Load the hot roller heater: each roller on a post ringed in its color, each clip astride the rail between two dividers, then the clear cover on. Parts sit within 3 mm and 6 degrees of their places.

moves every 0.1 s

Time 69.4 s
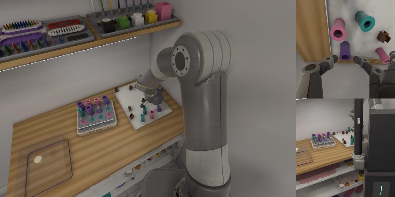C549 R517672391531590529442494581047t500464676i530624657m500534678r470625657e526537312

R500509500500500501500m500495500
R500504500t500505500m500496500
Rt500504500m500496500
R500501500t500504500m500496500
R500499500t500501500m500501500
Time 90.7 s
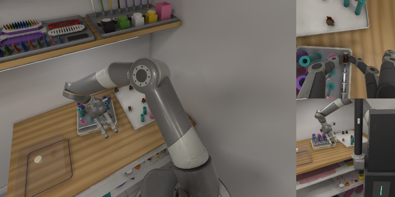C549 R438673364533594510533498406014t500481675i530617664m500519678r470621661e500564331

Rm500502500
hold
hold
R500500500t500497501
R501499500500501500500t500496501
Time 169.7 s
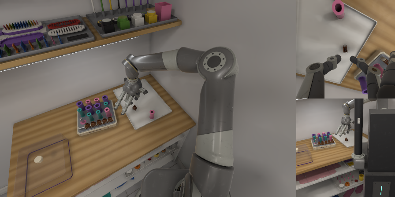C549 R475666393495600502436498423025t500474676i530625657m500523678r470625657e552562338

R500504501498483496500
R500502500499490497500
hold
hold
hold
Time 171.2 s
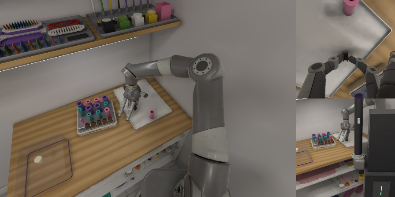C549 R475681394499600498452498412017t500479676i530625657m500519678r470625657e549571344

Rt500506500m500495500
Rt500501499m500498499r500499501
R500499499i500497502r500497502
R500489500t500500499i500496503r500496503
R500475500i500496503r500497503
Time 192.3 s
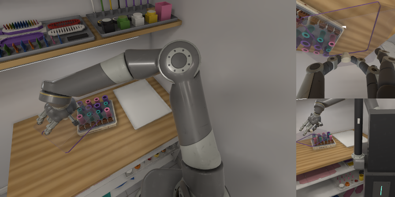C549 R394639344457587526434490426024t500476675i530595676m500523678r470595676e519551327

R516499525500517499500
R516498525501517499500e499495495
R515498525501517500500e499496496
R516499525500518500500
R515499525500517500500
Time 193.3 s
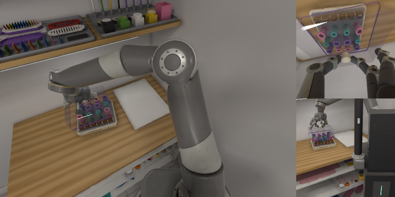C549 R411639372481587546403490479024t500476675i530595676m500523678r470595676e516548322

R507499511500507500500
R505498507501505500500
R502498503501503500500
hold
hold
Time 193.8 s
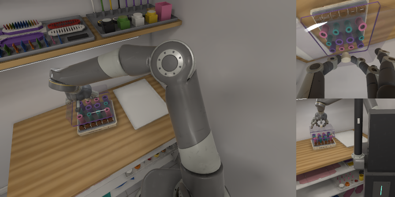C549 R413639375485587547401490488024t500476675i530595676m500523678r470595676e515548322

hold
hold
R501502499500499500500
R501506500500498500500
R501514500e501507508
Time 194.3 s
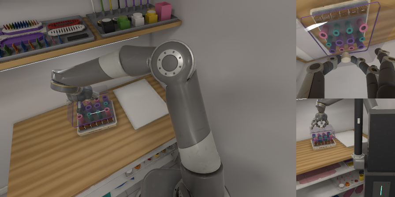C549 R413641376485587547401490486024t500476675i530595676m500523678r470595676e515548323

R501521500
R500526500
R500526499
R500520499
R501515499
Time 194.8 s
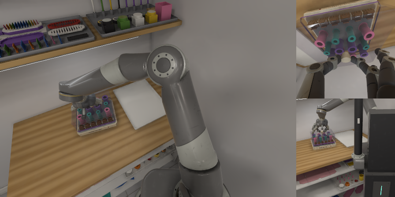C549 R413654376485587547401490486024t500476675i530595676m500523678r470595676e513553327

R500510499
R501507499
R501505499
R501503500
R500502500
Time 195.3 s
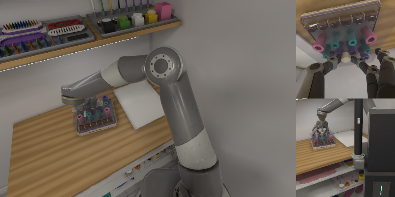C549 R413658376485587547401490486024t500476675i530595676m500523678r470595676e511555328

hold
R500499499
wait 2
R501500500t500522491m500463483
Rt500508498m500487496
Rt500499500m500501500
R500501500t500498500m500502500
R500501500t500497500m500502500
Rt500496500m500503500
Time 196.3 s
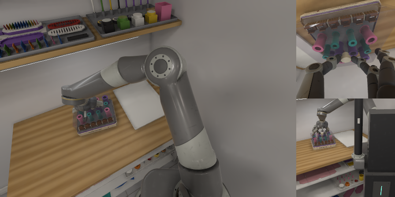C549 R413659375485587547401490486030t500473676i530595676m500526678r470595676e511555328

Rt500492500i500514492m500506500r500514492
Rt500491500i500517491r500520488
Rt500491500i500517490r500520487
Rt500493500i500515490r500515490
Rt500494501i500513490r500510493
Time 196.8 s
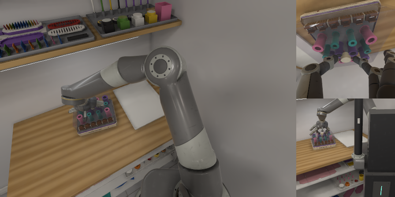C549 R413659375485587547401490486044t500465675i530617663m500532679r470619662e511555328

Ri500510492r500507494
R501500500t500497501m500499500r500504497
R502492499
R504482497t500493500m500505499
R508470492t500497500i500501499e514485490
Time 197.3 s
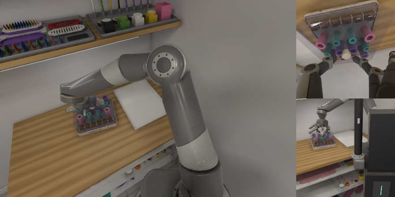C549 R414653374485587547401490486050t500460676i530624658m500534678r470624657e513553327

R513464488t500499500m500504500
R516467486t500502500
R515473486
R512481489
R509487493
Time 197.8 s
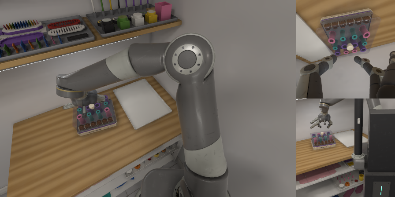C549 R421639368484587548402490486052t500461676i530625657m500536678r470624657e522542318

R505494496
hold
hold
hold
hold
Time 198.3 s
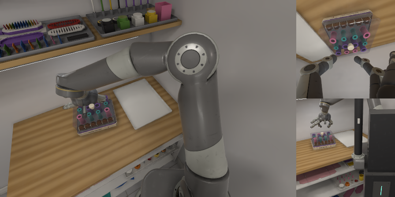C549 R422637367485587547401490486052t500461676i530625657m500536678r470624657e523541317

hold
hold
hold
hold
hold
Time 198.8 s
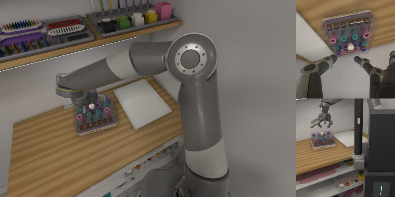C549 R422637367485587547401490486052t500461676i530625657m500536678r470624657e523541317

done
